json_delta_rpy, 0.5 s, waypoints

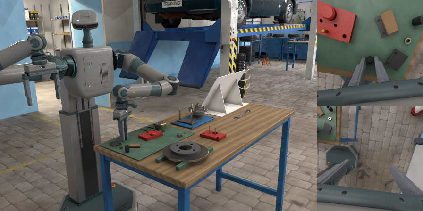R 325 -457 297, 0 0 -100, 0 -100 0, 128. L 417 -77 15, 0 0 -100, 35 -94 0, 26. Base. Camera 1610 -1095 621, -65 71 -27, 75 67 -3

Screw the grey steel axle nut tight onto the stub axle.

{"right": {"position": {"x": 0.1, "y": 0.1, "z": 0.0}, "rotation": {"roll": -0.1, "pitch": -0.1, "yaw": 0.0}}, "left": {"position": {"x": 1.2, "y": 4.2, "z": 37.4}, "rotation": {"roll": 0.1, "pitch": 0.1, "yaw": 1.0}, "grip": 0.13}, "base": {"forward": 0.0, "left": 0.1, "turn_left": 0.0}}
